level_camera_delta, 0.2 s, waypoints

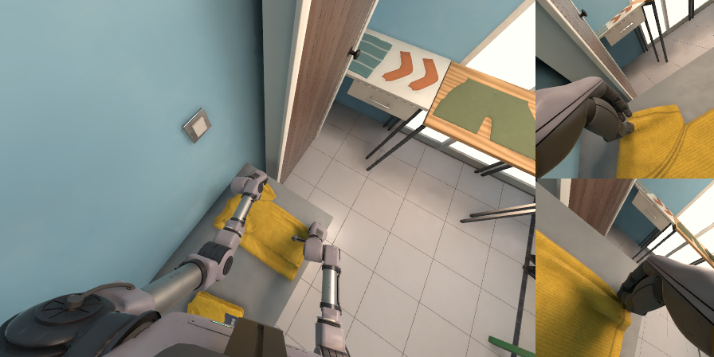R 217 942 75, -2 100 -5, 55 5 83, 0, tips 14 53 119, 21 55 125, 5 57 125, -11 50 122, -29 52 110. L -29 916 321, 7 100 -3, -58 2 -82, 9, tips 15 -35 124, 21 -59 125, 5 -58 125, -12 -59 122, -31 -60 109. Base. Camera 970, 0 93 36, 100 0 0

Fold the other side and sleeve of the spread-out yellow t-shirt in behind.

R500500500t505522486i498479490m500489495r500500500l500500500 L499501503500500500505t500502500i500498500m500498500r500498500l500498500 B500500500
